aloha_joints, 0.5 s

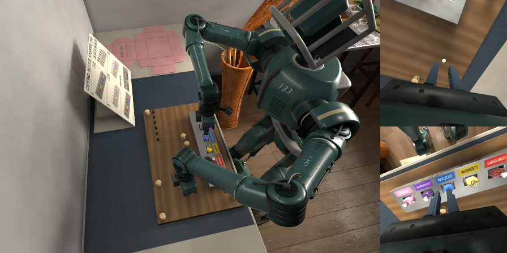R joints 105 22 -111 117 -84 70 -82, 347 -43 84, 0 0 -100, 11 99 0, 16. L joints 104 39 -118 96 -80 70 -123, 484 197 70, 0 0 -100, -8 100 0, 24. Torso joints 369. Base. Camera 551 571 914, -14 -61 -78, -98 22 0
[1.821, 0.683, -2.065, 1.680, -1.405, 1.218, -2.146, 0.22, 1.832, 0.379, -1.943, 2.048, -1.474, 1.216, -1.427, 0.15, 0.369, 0.000, 0.000, 0.000]

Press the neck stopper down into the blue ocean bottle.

[1.821, 0.683, -2.064, 1.679, -1.404, 1.219, -2.147, 0.22, 1.828, 0.375, -1.947, 2.045, -1.477, 1.216, -1.426, 0.15, 0.369, 0.000, 0.000, 0.000]
